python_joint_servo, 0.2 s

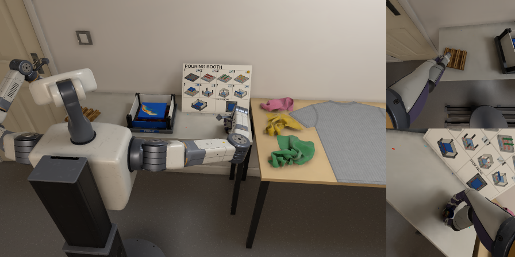R joints 56 62 -62 62 92 -46 -25, 631 -511 816, 0 0 -100, 97 26 0, 25, tips 15 26 124, 24 66 126, 6 66 125, -9 40 61, -21 40 55. L joints 60 64 -32 90 82 -98 50, 541 393 1053, -24 -49 -84, -85 -31 42, 29, tips 56 -104 74, 27 -143 97, 5 -154 102, -18 -145 98, -40 -122 85. Torso joints 662. Base. Camera -581 -413 1846, 76 7 -65, 8 -100 -1
right.servo_j([0.970, 1.079, -1.078, 1.077, 1.614, -0.797, -0.437])
right.gripper.move(0.025)
right.move_thumb(0.015, 0.026, 0.124)
right.move_index(0.024, 0.066, 0.126)
right.move_middle(0.006, 0.066, 0.125)
right.move_ring(-0.009, 0.040, 0.061)
right.move_little(-0.021, 0.040, 0.055)
left.servo_j([1.054, 1.115, -0.556, 1.575, 1.428, -1.719, 0.868])
left.gripper.move(0.029)
left.move_thumb(0.056, -0.104, 0.074)
left.move_index(0.027, -0.143, 0.097)
left.move_middle(0.005, -0.154, 0.102)
left.move_ring(-0.018, -0.145, 0.098)
left.move_little(-0.040, -0.122, 0.085)
torso.move(0.662)
base.move(0.000, 0.000, 0.000)

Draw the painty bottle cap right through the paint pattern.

right.servo_j([0.996, 1.100, -1.072, 1.110, 1.598, -0.831, -0.407])
right.gripper.move(0.010)
right.move_thumb(0.016, 0.038, 0.122)
right.move_index(0.023, 0.059, 0.124)
right.move_middle(0.006, 0.061, 0.123)
right.move_ring(-0.010, 0.040, 0.059)
right.move_little(-0.021, 0.040, 0.054)
left.servo_j([1.052, 1.116, -0.555, 1.576, 1.429, -1.718, 0.867])
left.move_index(0.026, -0.143, 0.098)
left.move_middle(0.004, -0.153, 0.102)
left.move_ring(-0.018, -0.144, 0.097)
left.move_little(-0.040, -0.123, 0.085)
